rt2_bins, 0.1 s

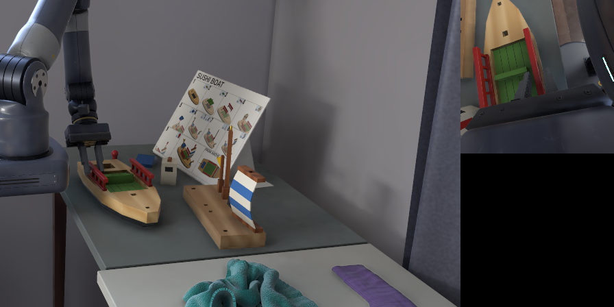R 267 72 79, 2 -61 -79, -100 -3 0, 26. Base. Camera -252 -1737 689, 43 86 -28, 90 -43 8

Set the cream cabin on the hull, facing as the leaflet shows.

0 128 132 136 128 128 128 195 128 128 128
